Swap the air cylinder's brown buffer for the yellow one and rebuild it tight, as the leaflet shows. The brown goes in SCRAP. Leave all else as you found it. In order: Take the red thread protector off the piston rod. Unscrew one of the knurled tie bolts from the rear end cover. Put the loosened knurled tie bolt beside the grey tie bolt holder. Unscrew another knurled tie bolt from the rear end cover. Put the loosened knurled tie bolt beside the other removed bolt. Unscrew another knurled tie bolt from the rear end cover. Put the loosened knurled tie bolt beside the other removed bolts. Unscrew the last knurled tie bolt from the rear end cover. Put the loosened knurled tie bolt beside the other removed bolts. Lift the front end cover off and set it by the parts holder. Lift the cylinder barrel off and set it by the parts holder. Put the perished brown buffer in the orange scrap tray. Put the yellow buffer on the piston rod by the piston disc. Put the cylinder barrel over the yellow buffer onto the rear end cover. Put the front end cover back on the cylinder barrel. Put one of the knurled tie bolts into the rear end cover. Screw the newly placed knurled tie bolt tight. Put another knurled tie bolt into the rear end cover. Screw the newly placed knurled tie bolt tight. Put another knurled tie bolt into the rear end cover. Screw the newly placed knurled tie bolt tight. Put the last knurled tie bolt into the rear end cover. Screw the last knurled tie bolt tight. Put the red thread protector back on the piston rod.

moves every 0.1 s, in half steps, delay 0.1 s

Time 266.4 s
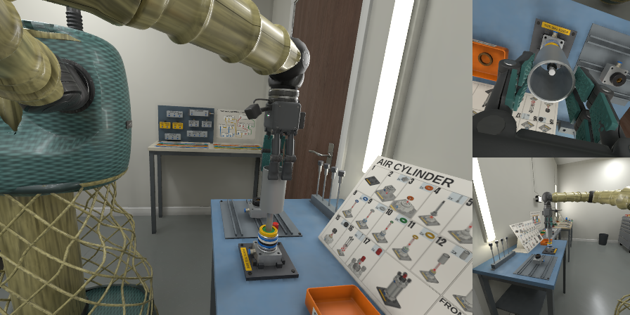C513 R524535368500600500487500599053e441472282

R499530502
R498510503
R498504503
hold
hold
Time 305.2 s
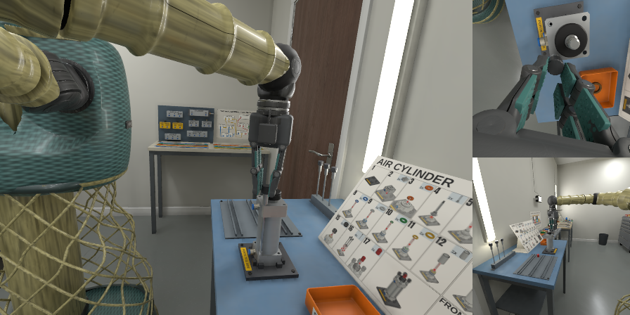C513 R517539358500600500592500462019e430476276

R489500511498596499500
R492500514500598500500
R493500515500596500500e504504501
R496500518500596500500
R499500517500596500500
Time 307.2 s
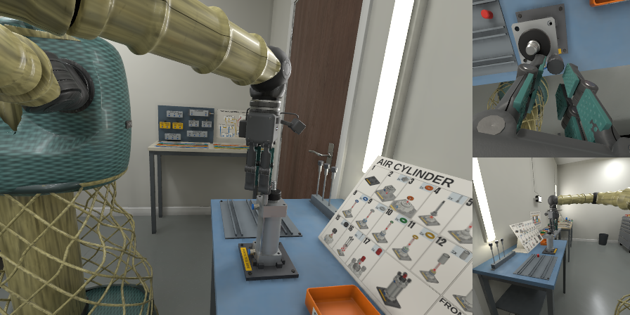C513 R514539362500600501488501401026e431475276

R503498487500404500500
R504498488498404499500
R506498489498404499500
R507500491500404500500
R512500491500404500500
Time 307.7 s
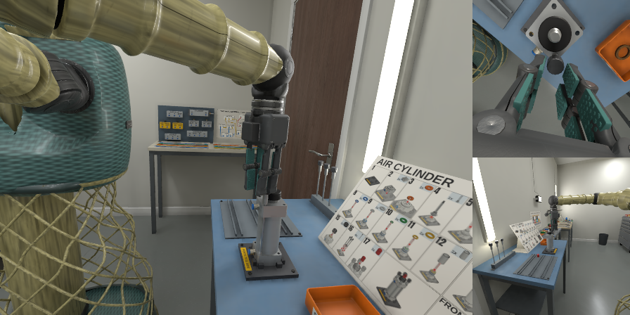C513 R515539359500600500571500430026e429476275

R512500494500402500500e504506501
R512498497500402500500
R514500498500400500500
R514498501500400500500
R513498506500398500500
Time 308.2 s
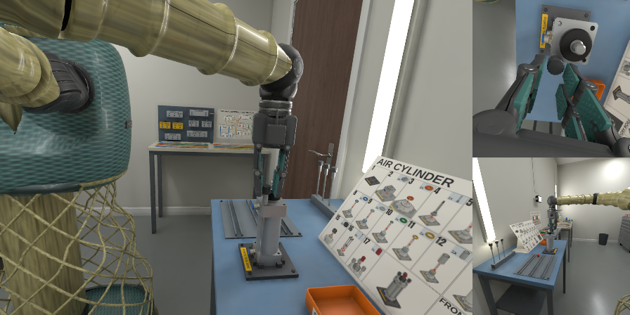C513 R518539357500600500600500507026e431476276

R514498508498400499500
R513500510498398499500
R510500510500404500500e514500508
R505500509500434500500e509502505
R501500506500468500486e504504501
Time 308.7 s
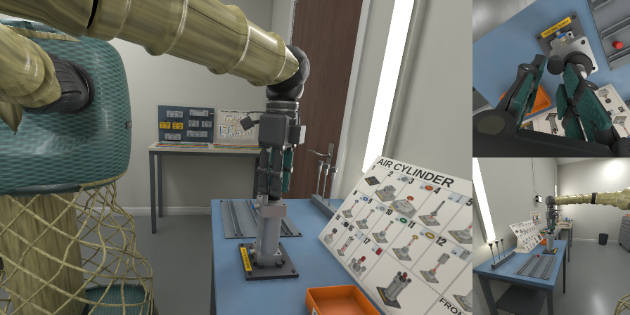C513 R522539359500600500556500583026e434475278

R500498503500488500500
hold
hold
R500498500500506500500
R495498496500542500500
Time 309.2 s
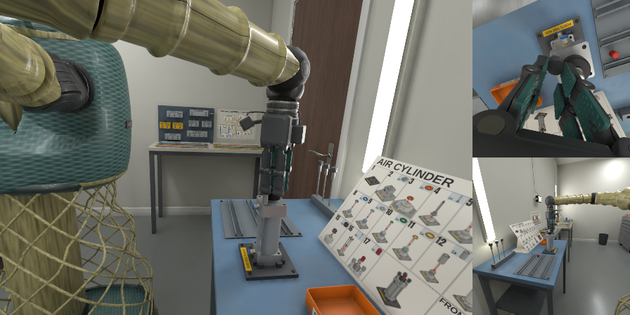C513 R522539360500600500549500587019e435475278

R492498494500582500500
R488498493500598500500
R487498494500600500500
R485498496500602500500
R484498500500602500500
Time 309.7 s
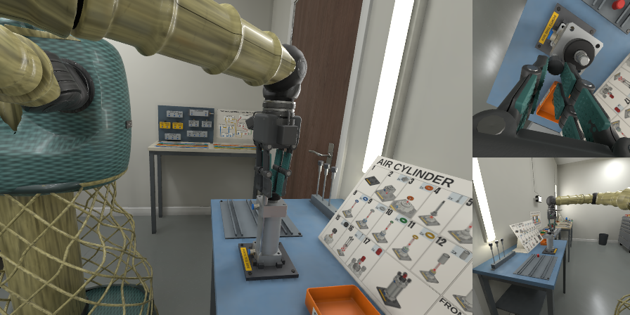C513 R519539358500600500596500527019e432475277

R485498503500600500500
R485498506500598500500e492506497
R487498507500596500500e494510495
R487498510500596500500
R489498511500598500500
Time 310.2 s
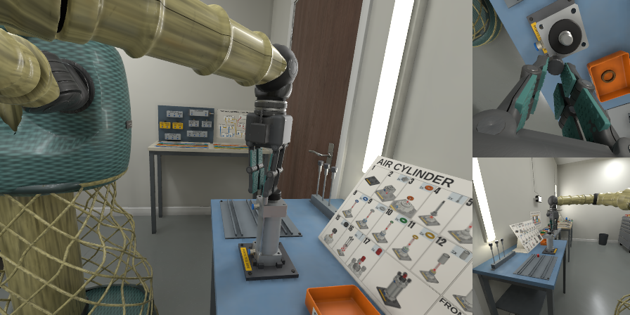C513 R516539358500600500579500439019e430477275

R492498514500598500500
R493498515500598500500
R495498516500596500500
R499498517500596500500
R502498517500596500500
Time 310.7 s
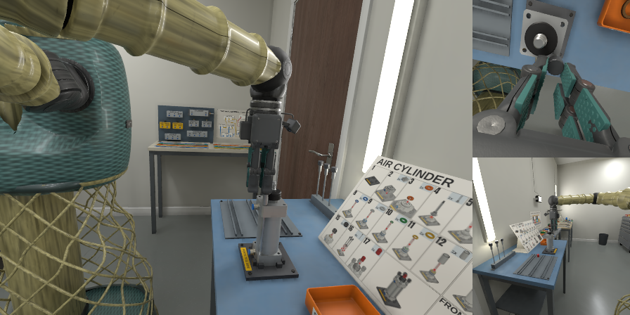C513 R514539362500600500498500400019e431475276

R505498517500598500500
R506498515500596500500e514498508
R504500511500568500500
R502500507500534500510
R500498503500512500506
